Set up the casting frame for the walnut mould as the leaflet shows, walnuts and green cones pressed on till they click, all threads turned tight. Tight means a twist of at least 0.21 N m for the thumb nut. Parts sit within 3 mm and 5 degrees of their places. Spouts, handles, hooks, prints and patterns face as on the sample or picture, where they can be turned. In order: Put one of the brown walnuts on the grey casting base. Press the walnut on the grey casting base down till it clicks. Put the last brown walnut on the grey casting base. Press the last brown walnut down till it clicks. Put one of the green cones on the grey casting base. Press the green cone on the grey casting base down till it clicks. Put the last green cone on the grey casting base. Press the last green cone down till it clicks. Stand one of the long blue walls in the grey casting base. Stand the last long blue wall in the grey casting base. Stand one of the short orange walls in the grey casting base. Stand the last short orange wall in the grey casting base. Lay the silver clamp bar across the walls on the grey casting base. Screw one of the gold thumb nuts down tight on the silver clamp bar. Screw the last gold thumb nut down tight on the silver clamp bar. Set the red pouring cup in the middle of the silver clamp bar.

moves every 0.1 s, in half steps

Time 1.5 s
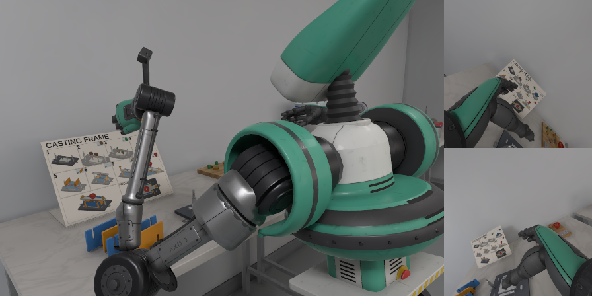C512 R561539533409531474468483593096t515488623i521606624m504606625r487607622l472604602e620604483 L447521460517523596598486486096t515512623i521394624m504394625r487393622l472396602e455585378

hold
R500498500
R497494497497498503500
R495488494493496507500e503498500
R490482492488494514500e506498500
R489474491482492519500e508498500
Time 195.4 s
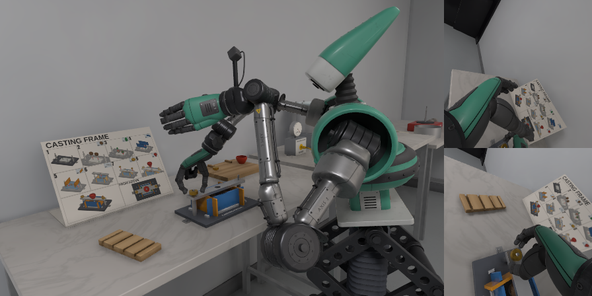C512 R473586499499600498400499501041t515519624i524575625m507575625r490541564l478540558e543524572 L473521461456523587586486548096t515512623i521394624m504394625r487393622l472396602e530585400

R503462524500496500500r500500502
R507470550500492500500
R512488578500488500500r500499501l500500501e538494566
R513504598501486499500r500499501
R514514608500484497500
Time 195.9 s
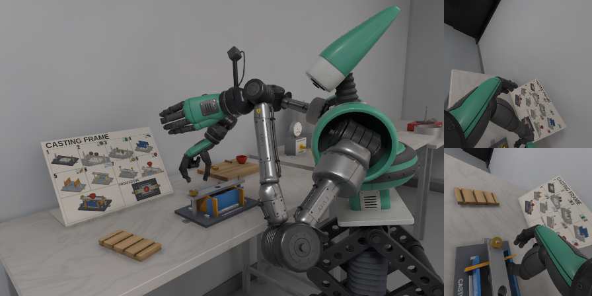C512 R475582516499600499400499493041t515519624i524574626m507575625r490540566l478539559e550522584 L474521461456523587587486548096t515512623i521394624m504394625r487393622l472396602e530585400

R514516608500482497500
R514516608500482500500e563520573
R514514608500484500500e567516566
R514514608500484500500e565520557
R514512606501484499500e564522550
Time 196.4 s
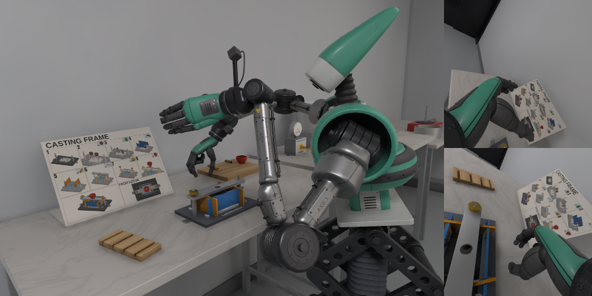C512 R478586543499600499402499478041t515519624i524574626m507575625r490540566l478539560e567527602 L474521461456523587587486548096t515512623i521394624m504394625r487393622l472396602e529585400

R516518607501484499500e560526543
R513514607500482500500e560522537
R514516608499482499500
R513512607501484499500
R514514608501484499500
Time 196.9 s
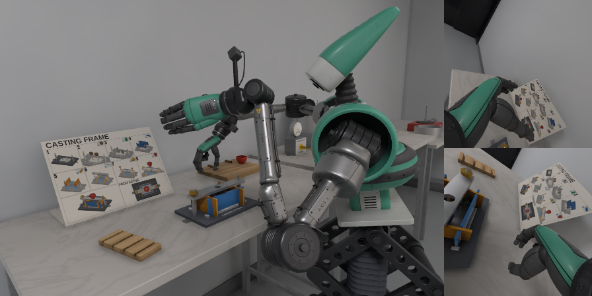C512 R482590571500600499406499465041t515519624i524574626m507575625r490540566l478539560e581534611 L474521461456523587587486548096t515512623i521394624m504394625r487393622l472396602e530585400

R513514607500482500500
R513516607500482500500
R513514607501482499500e519510507
R513512607501482499500
R514512608501484501500
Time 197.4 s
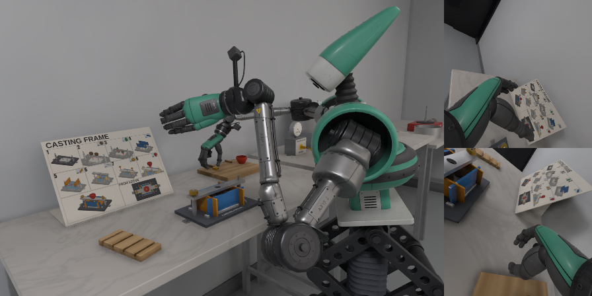C512 R485594598500600500413500451041t515519624i524574626m507575625r490540566l478539560e588538614 L474521461456523587587486548096t515512623i521394624m504394625r487393622l472396602e530585400

R513514607501484501500
R513514607500484500500
R511512598501484499500
R510512585501486499500
R508508563503488500500
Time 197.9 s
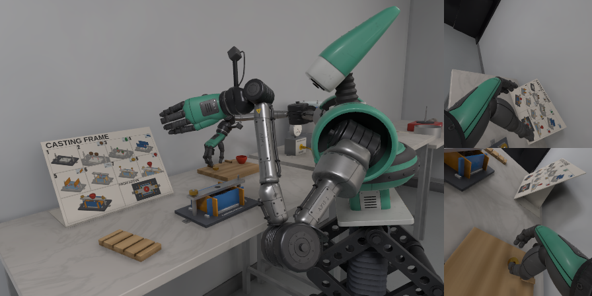C512 R488597623500600500420500441041t515519624i524574626m507575625r490540566l478539560e585542613 L474521461456523587586486548096t515512623i521394624m504394625r487393622l472396602e530585400

R506504543501492501500
R503502521
hold
hold
hold
hold
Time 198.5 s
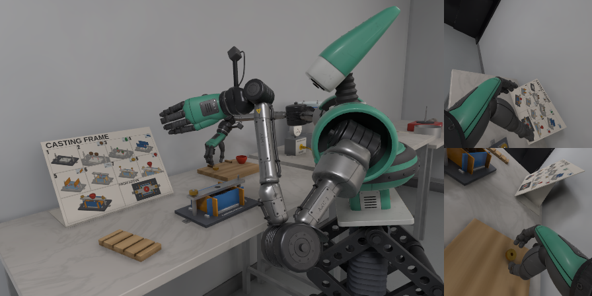C512 R489598627500600501421500439041t515519624i524574626m507575625r490540566l478539560e583543612 L474521461456523587586486548096t515512623i521394624m504394625r487393622l472396602e530585400

R497512500
R494526497e490502498
R494534497
R497528497t500502500i500496499m499498500
R499518499t500504500i500494499m499496500
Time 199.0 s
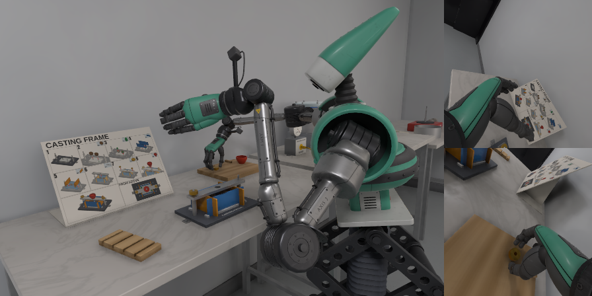C512 R488604626500600501421500439039t515520624i524572625m506574625r490540566l478539560e581544612 L473521461456523587586486548096t515512623i521394624m504394625r487393622l472396602e530585400

R500508500i500494500
Rt500504500m500496500
R500502500i500496500m500496500
R500500500t500503500i500495500m500496500
Rt500503500i500495500m500496500
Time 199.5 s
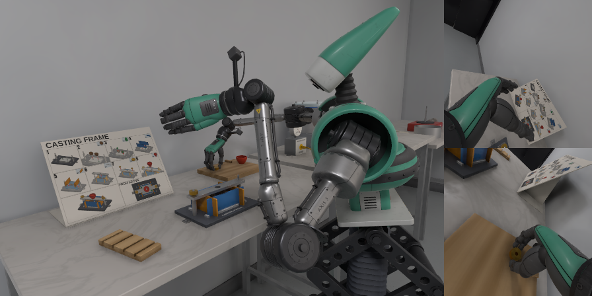C512 R488605626500600501421500439027t515525624i524565625m506568625r490540566l478539560e581545612 L474521461456523587586486548096t515512623i521394624m504394625r487393622l472396602e530585400

Rt500503500i500495500m500496500
Rt500499501i500500499m500496501
Rt500499500m500496500
Ri500501500m500495500
Rt500505499i500499500m500499499
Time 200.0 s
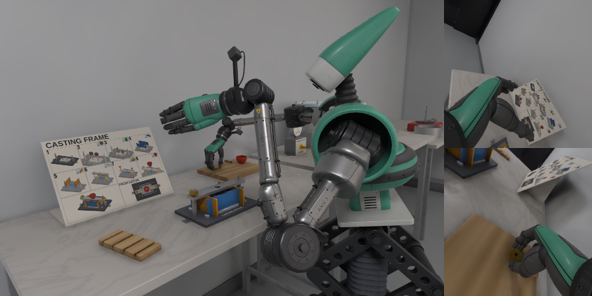C512 R488605626500600501421500439026t515523624i524565625m506563626r490540566l478539560e581545612 L474521461456523587587486548096t515512623i521394624m504394625r487393622l472396602e530585400

R501498499t501510499i499496500m500498499r500500498l501500498
Rt501510498r500500497
R500496500t500507499m500497499l501500497
Rt500508498i499496498m500495498r500500497
Rt500509498i499495498r500500497l500500498
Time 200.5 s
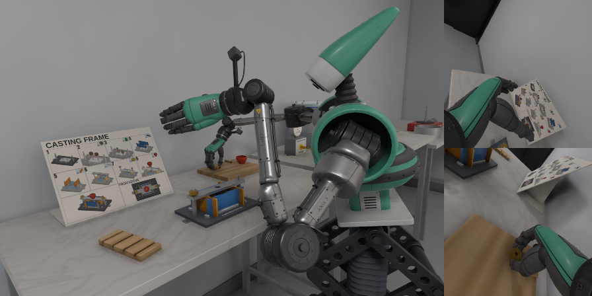C512 R488604626500600501421500439023t515526624i523564625m506564625r490540563l479539556e581545612 L474521461456523587587486548096t515512623i521394624m504394625r487393622l472396602e530585400

Rt500510498m500494498r500500497l500500498
Rr500500497l500501498
R501496499r500500497l501501498
R502482496500498500500m500495498l500501498
R503466489500494500500r500501498l500501498
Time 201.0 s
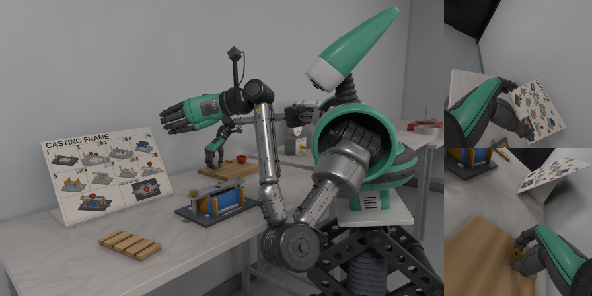C512 R488602626500600501422500438023t515526624i523564625m506564625r490540559l479541553e581545612 L474521461456523587587486548096t515512623i521394624m504394625r487393622l472396602e530585400

R509464471500484500500
R514470450500474500500
R517478436500466500500r499501499l500501498
R519480429499462499500t501511497i500495499m500494498
R519482426499462499500t501513497i500494499r500501499e499490501
